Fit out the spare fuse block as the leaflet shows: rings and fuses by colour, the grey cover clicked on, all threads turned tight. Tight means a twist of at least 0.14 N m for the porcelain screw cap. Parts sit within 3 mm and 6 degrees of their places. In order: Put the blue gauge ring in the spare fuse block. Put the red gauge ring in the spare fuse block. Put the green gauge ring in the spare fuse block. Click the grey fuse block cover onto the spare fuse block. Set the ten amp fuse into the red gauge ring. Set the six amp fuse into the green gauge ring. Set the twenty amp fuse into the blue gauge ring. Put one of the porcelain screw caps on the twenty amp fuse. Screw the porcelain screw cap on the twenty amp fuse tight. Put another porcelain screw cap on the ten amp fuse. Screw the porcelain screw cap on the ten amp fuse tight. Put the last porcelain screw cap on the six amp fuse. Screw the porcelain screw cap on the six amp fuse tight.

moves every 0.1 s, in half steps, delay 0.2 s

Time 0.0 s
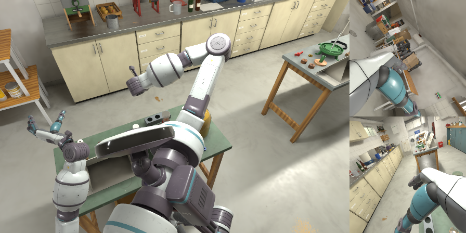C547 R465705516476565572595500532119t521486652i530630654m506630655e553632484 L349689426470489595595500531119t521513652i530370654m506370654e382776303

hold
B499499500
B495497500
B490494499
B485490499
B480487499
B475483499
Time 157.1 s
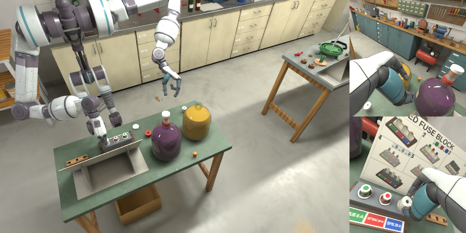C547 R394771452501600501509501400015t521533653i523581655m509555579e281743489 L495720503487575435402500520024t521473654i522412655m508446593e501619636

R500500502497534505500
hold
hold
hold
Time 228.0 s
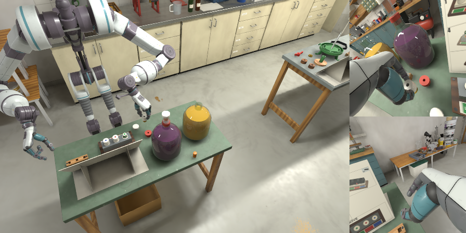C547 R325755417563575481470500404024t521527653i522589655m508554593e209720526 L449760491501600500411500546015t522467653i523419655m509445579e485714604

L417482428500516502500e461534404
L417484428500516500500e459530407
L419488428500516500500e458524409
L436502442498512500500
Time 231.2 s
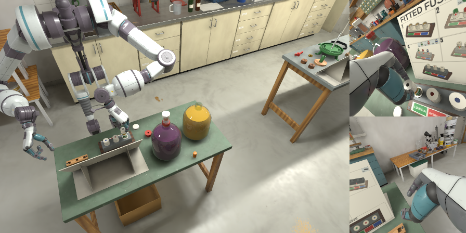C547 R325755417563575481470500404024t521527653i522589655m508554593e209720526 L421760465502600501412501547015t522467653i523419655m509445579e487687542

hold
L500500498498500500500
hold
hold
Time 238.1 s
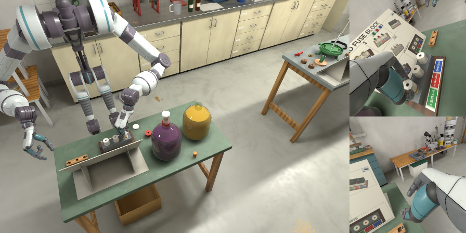C547 R325755417563575481470500404024t521527653i522589655m508554593e209720526 L420770465501600498549501587015t522467653i523419655m509445579e479720591

L500502500503592503500
L500502498503594503500
L500504500502600502500
L500504500504604499500
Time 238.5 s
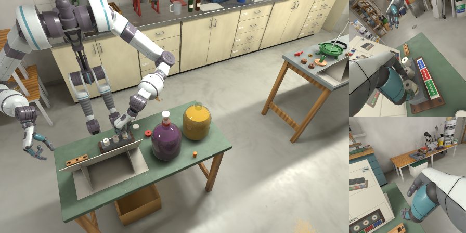C547 R325755417563575481470500404024t521527653i522589655m508554593e209720526 L420770465499600498588502548015t522466653i523418655m509445579e484713582

L500502498504606499500
L498502498504608499500
L498502500504608499500
L498502500503604497500
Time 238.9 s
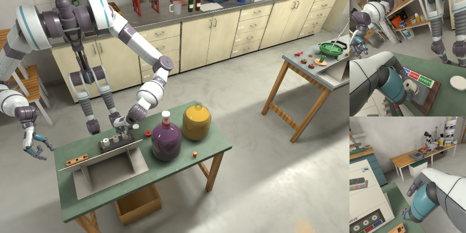C547 R325755417563575481470500404024t521527653i522589655m508554593e209720526 L420770465498600499597502477015t522466653i523418655m509445579e481710562

L500502500503582497500e478468417
L500502500503554497500t500485497i503517495m500499500e493460438
L500502500503526497500
L500502500502510498500
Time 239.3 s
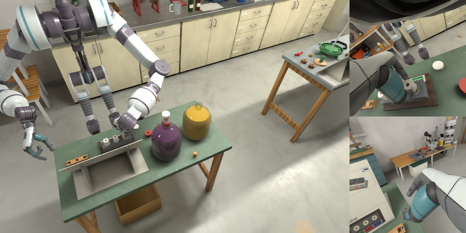C547 R325755417563575481470500404024t521527653i522589655m508554593e209720526 L420770465498600501564502424015t523466653i523418655m509445579e476706543

hold
hold
Lt501488497i502512496
Lt500496499i500504499
Lt500501500i500500501
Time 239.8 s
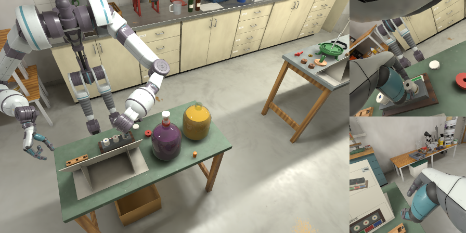C547 R325755417563575481470500404024t521527653i522589655m508554593e209720526 L420770465499600502559502419016t522467653i523419655m509444579e476702539

L500500502498498498500i500500501
L500500502498496498500t500501500i500500499
L500500502498492498500t500501500i500500499
L500500500498480500500t500503500i500497499
L500498500498464500500t500505500i499494500m500501504
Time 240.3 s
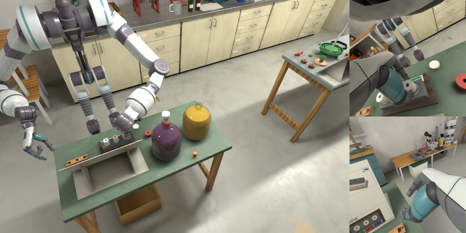C547 R325755417563575481470500404024t521527653i522589655m508554593e209720526 L420770465500600501560501420019t522469653i523417655m509444579e476702539

L500500502500436500500t500504500i499495500m500500507e524510554
L500500502500412500500t500501500i499498500m500500507
L502500502498398500500t500499500m500500507
L502500502498396502500m500500503
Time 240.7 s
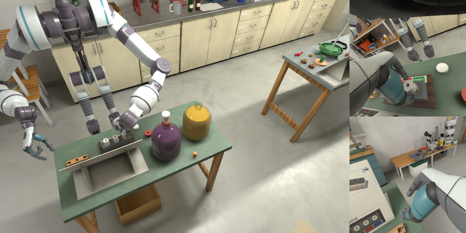C547 R325755417563575481471500404024t521527653i522589655m508554593e209720526 L420770465501600501588499452025t521473653i522411655m509444585e480705550

L502500500497394503500m500500503
L500500500497396503500m500500503e529508606
L500500500496400501500
L500500500496406501500
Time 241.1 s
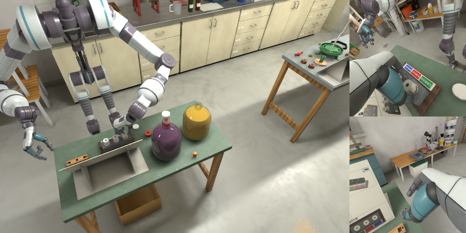C547 R325755417563575481471500404024t521527653i522589655m508554593e209720526 L420770465501600502597498524024t521472653i522411655m509445590e486708570

L500498500496410501500m500501502
L500500500496414501500
L498500500496416501500
L498500500496414499500
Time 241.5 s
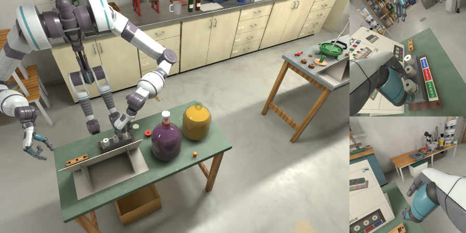C547 R325755417563575481471500404024t521527653i522589655m508554593e209720526 L420770465501600502569498572024t521472653i522411655m509445592e488709581

L500500500496410499500e440574542
L500500500498404498500
L498500500497398497500
L500500500499394496500
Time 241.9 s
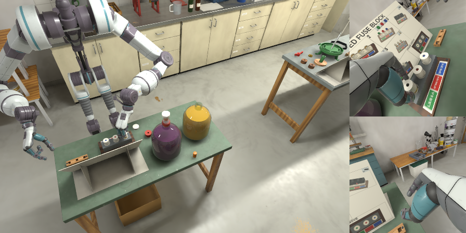C547 R325755417563575481471500404024t521527653i522589655m508554593e209720526 L421770465499600501514499599023t521472653i522411655m509446593e481719591

L500500500499394496500e383590468
L500500500501394496500
L498500500501394494500
L496502501501394496500e371560426
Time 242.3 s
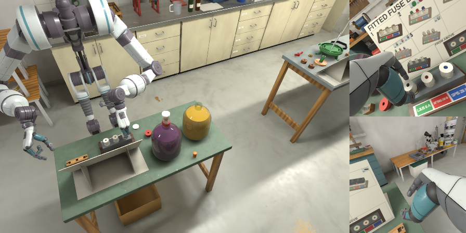C547 R325755417563575481470500404024t521527653i522589655m508554593e209720526 L421770465498600500444499583023t521472653i522411655m509446593e460737590

L496500501503398495500
L498498498503420495500e348546441
L498500498503444495500e325544467
L495504503503470497500e368528486
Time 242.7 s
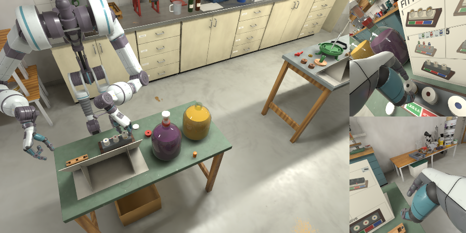C547 R325755417563575481470500404024t521527653i522589655m508554593e209720526 L421770465498600499402499520024t521472653i522412655m509446593e427753575

L497502505503488495500
hold
hold
hold
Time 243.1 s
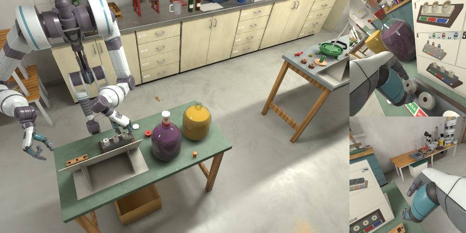C547 R325755417563575481470500404024t521527653i522589655m508554593e209720526 L420770465500600500400500507023t521472653i522412655m509446593e410756573

hold
hold
L498500498
hold
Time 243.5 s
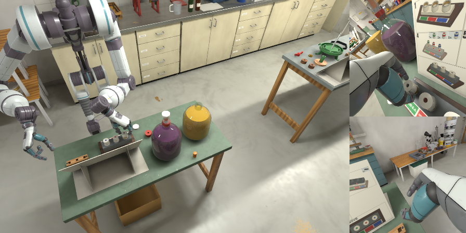C547 R325755417563575481470500404024t521527653i522589655m508554593e209720526 L421770465500600500400500507023t521472653i522412655m509446593e410756573

L500500500
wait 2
Lt500497500i500502500
Lt500494500i501504500
L502498500498502502500i501504500
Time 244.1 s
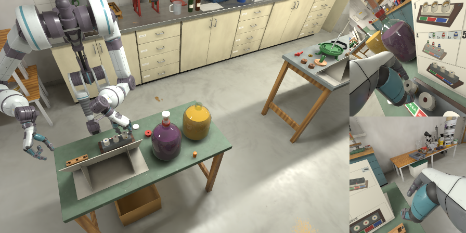C547 R325755417563575481470500404024t521527653i522589655m508554593e209720526 L421770465500600500400500507023t521472653i522412655m509446593e410756573

Lt500500499i501504500
L502500500500502500500t500501499i500504500
Li500504500
L500500500500502500500i500504500
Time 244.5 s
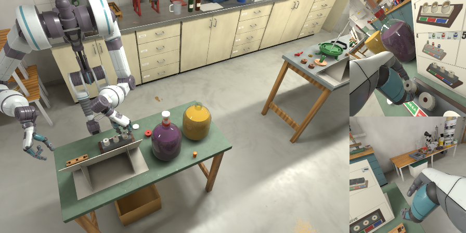C547 R325755417563575481470500404024t521527653i522589655m508554593e209720526 L421770465499600500400499508019t521470654i523416655m509446593e410756574

L500500500500504500500t500498500i500502500
L500500500500514500500t501491499i501507498m500500497
L498500500500530500500t501485497i502513496m500501496
L500500500500560500500t501484497i502515496m500501496
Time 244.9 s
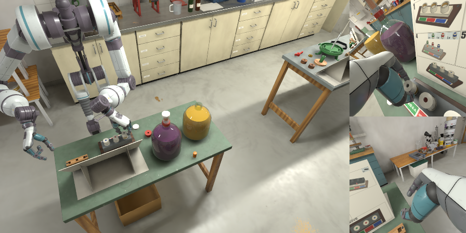C547 R325755417563575481470500404024t521527653i522589655m508554593e209720526 L421770465500600500401500511018t521470653i523419655m509446593e412756575

L500500500500588500500t501484497i502516496m500500496e603482570
L500500500498602500500m500500496
L502500500498606502500m500500496e639456572
L500500500499606504500m500500496
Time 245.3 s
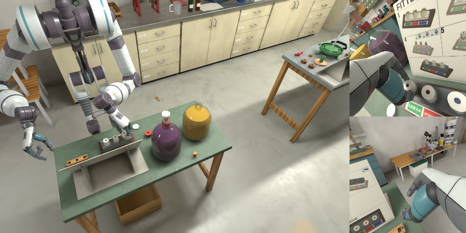C547 R325755417563575481471500404024t521527653i522589655m508554593e209720526 L421770465501600501416501555015t522468653i523420655m509446587e430753586

L500500500499606504500
L500500500499606504500t500485496m500500496e638416531
L500500500499606504500
L500500502499604504500
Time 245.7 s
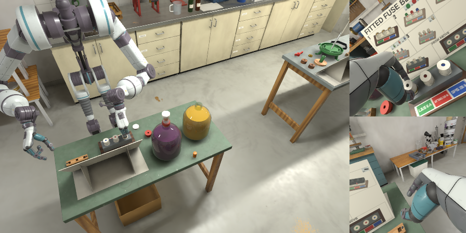C547 R325755417563575481470500404024t521527653i522589655m508554593e209720526 L420770465502600501467500594015t522468653i523420655m509446583e450744594

L500500502499602506500m500498498
L500500500501598506500
L502500500501596504500
L502500500501598504500e528460432
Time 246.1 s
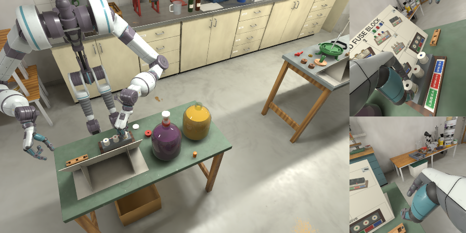C547 R325755417563575481470500404024t521527653i522589655m508554593e209720526 L420770465502600500539499592015t521467653i523419655m509446580e474726592

L500500500503600503500
L500500500502602502500
L500500500502604502500
L500500500504606501500
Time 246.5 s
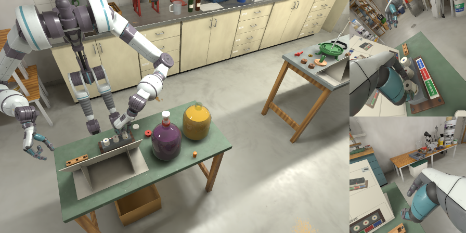C547 R325755417563575481470500404024t521527653i522589655m508554593e209720526 L420771465501600499592500539015t521467653i523419655m509444579e481715575

L500500500504606499500
L500498500503606497500
L500498500502606498500
L498498498503590497500e478466411
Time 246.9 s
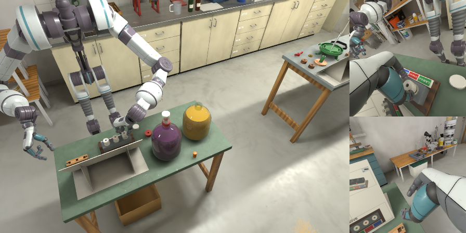C547 R325755417563575481470500404024t521527653i522589655m508554593e209720526 L420771465499600498594500466015t521467653i523419655m509444579e478711555

L498498498503566497500e493456430
L500498498502538498500
L500498500502516498500
Le500492492
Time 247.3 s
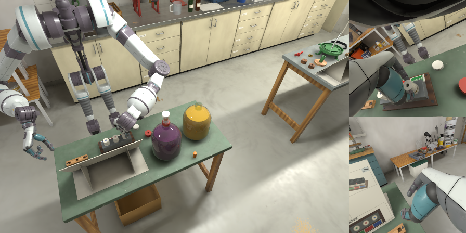C547 R325755417563575481470500404024t521527653i522589655m508554593e209720526 L420771465499600499561500421016t522468653i523419655m509444579e476705541

hold
hold
Lt500486497
Lt500493499i501507498e505492497
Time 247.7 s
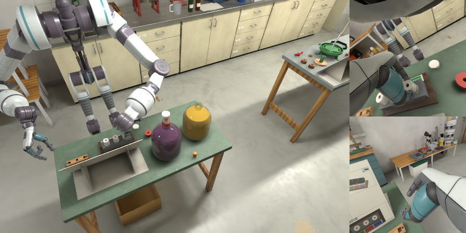C547 R325755417563575481470500404024t521527653i522589655m508554593e209720526 L420771465500600500559500419016t522468653i523420655m509444579e476704540

Lt500500499i500499500e509486496
Lt500500499e511482494
L500500500500498500500t500501500
L500500500500496500500i500499500e506490499
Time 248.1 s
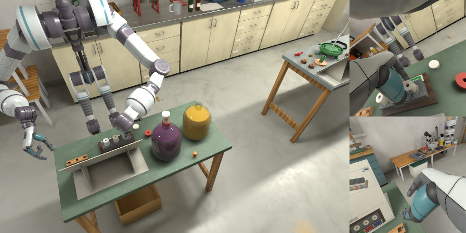C547 R325755417563575481470500404024t521527653i522589655m508554593e209720526 L420771465500600500559500419018t522469653i523418655m509444579e477702539

L500502500500492500500t500501501e505494503
L500500498500480500500t500504500i499495500m500500501
L500500500500464502500i499494499m500501507e505520534
L500500500500436502500t500502500m500500507
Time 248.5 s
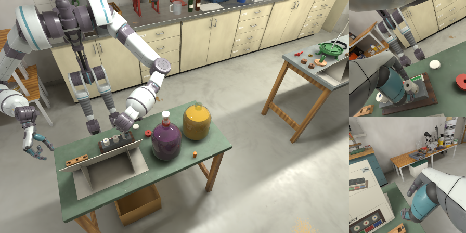C547 R325755417563575481470500404024t521527653i522589655m508554593e209720526 L420771465500600500564500423021t522471653i523416655m509444579e478700540

L502500502498412500500t500499500i500498500m499500507
L502500502498398500500m499500507
L502500502498396502500i500501500m500500503
L500500500498394502500i500501500m500500503
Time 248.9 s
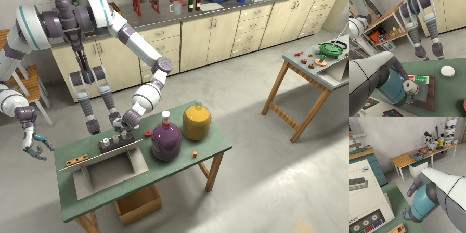C547 R325755417563575481471500404024t521527653i522589655m508554593e209720526 L420771465501600501595499469024t522472653i522411655m508445588e482706555

L502500500498396500500m500500502
L500500500496402501500
L500498500497408503500m500500502
L500498500497412503500
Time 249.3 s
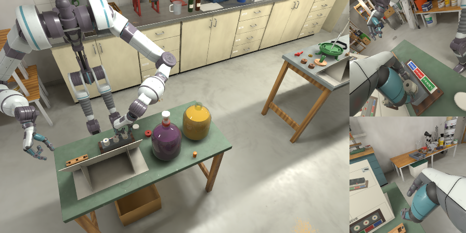C547 R325755417563575481471500404024t521527653i522589655m508554593e209720526 L420771465501600502595498532024t522472653i522411655m509445591e486708570

L500500500496416501500
L498500500496416499500
L500500502496416499500
L500500502498414498500
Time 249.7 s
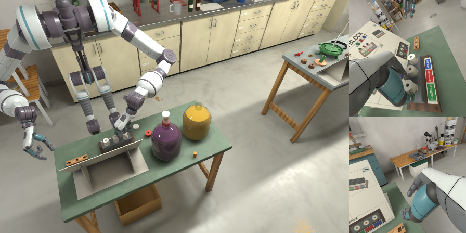C547 R325755417563575481471500404024t521527653i522589655m508554593e209720526 L420771465499600502559499581024t522472653i522411655m509445593e486711584

L500500500498408498500
L500500498498400498500
L500500500499396496500
L500500500501394496500
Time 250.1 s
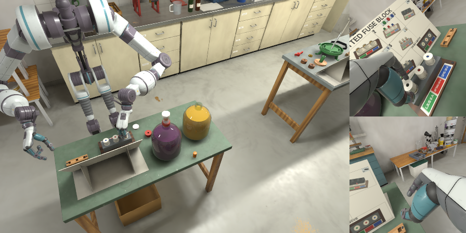C547 R325755417563575481471500404024t521527653i522589655m508554593e209720526 L421771465498600500491499600024t522472653i522411655m509445593e472727593

L498498500501394496500e377584453
L498500500501394496500
L498500500501394494500
L498500500503396495500e370550420
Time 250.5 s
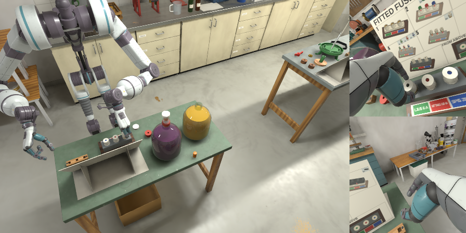C547 R325755417563575481470500404024t521527653i522589655m508554593e209720526 L421770465497600499426498567024t522472653i522411655m509445593e448744586

L496498499503414495500e357544435
L498498498503438495500e335542458
L497502503503464497500e367530480
hold
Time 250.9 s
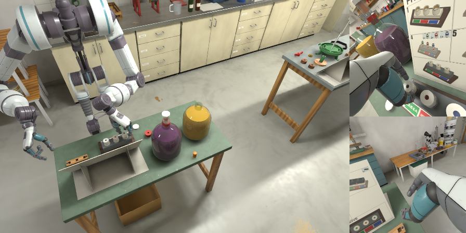C547 R325755417563575481470500404024t521527653i522589655m508554593e209720526 L421770465498600499401498517024t522472653i522411655m509445593e428752576

hold
L502500502501500496500
hold
Li500501500
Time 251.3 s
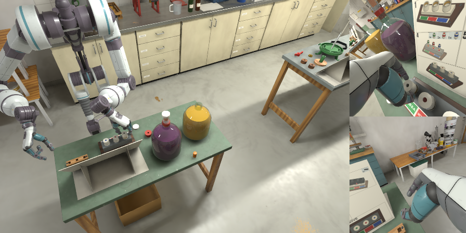C547 R325755417563575481470500404024t521527653i522589655m508554593e209720526 L421770465499600499400499507024t522472653i522411655m509445593e411756573

L498500498t500496500i500504500
Li501505500
L500502500502502500500t500496500i501505500
Lt500501500i501505500
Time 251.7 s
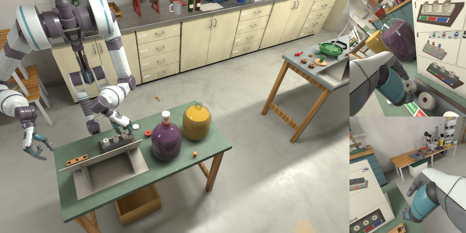C547 R325755417563575481470500404024t521527653i522589655m508554593e209720526 L421770465500600500400500507020t522470653i522414655m509445593e411756573

Li500505500
L500500500500502500500t500499500i500501500
Lt500492499i500506499m500500498
L500500500500504500500t501485497i501511497m500501496
